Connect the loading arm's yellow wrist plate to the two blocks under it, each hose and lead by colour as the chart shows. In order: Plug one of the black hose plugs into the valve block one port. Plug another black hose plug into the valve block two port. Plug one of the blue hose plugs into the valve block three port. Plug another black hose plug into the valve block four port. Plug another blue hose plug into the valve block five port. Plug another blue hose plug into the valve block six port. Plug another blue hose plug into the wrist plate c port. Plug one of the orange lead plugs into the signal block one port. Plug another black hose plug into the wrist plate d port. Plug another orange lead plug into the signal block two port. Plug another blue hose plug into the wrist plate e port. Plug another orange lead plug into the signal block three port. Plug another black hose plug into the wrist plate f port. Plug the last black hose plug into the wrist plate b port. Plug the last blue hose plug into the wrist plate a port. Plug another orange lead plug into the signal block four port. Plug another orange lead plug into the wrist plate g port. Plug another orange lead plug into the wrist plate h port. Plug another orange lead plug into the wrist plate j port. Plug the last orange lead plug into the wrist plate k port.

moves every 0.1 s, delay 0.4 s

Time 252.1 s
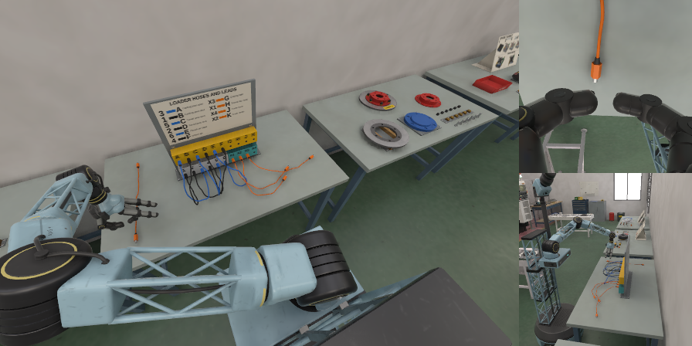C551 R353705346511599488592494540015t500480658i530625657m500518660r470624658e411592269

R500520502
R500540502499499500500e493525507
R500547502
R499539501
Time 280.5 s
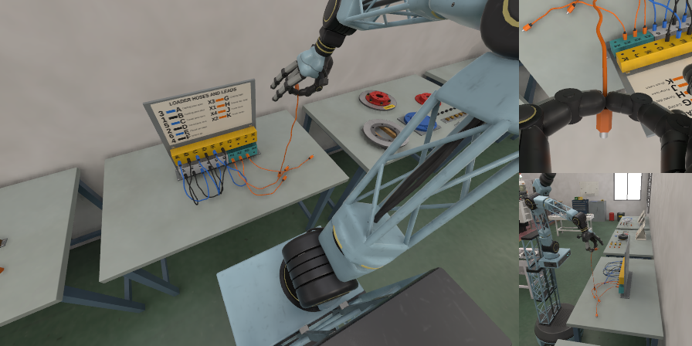C551 R534603434473594522404477482000t500488659i530592677m500510662r470593677e565509306

R509501516501495500500t500512492m500480487e489502516
R509501517502496500500t500511493m500481488e487501516
R509500516502496500500e486501516
R508499514502496500500t500512492m500480487e486501515
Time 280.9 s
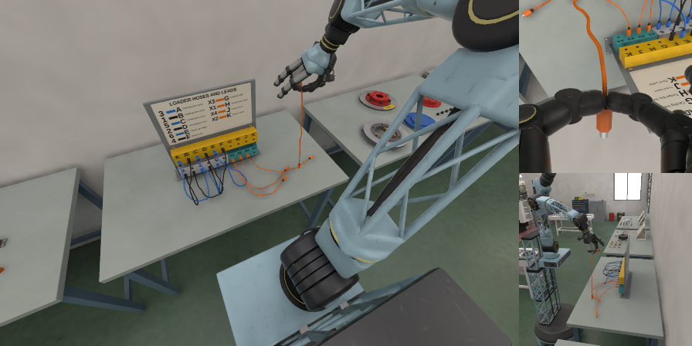C551 R539603442471593521406478473000t500488659i530594677m500509662r470594677e563510315

R504500508t500511493m500481488e491501509
Re496500503
hold
hold
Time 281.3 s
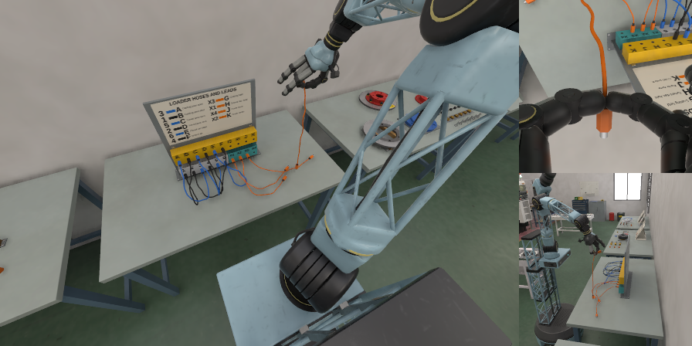C551 R542603448470593521408477467000t500488659i530594677m500509662r470594677e559511320

R500500500
R500500500500499500500
hold
hold
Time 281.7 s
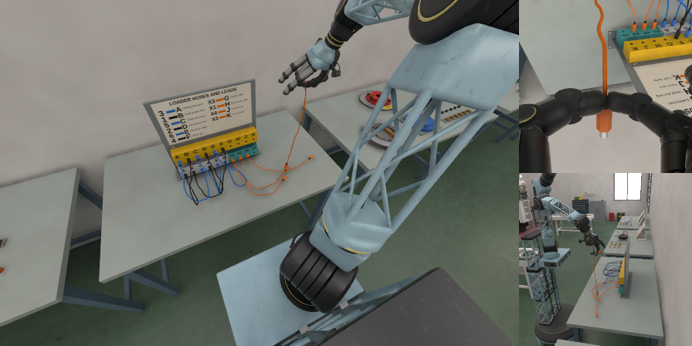C551 R543603449469593521409478466000t500488659i530594677m500509662r470594677e557511323

hold
hold
hold
hold
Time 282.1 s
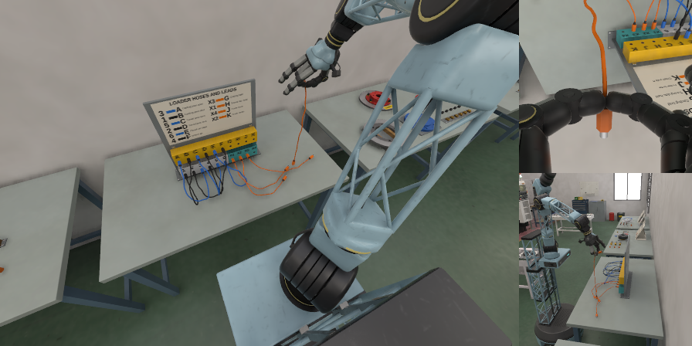C551 R543603449469593521409478465000t500488659i530594677m500509662r470594677e557511322

hold
hold
hold
hold
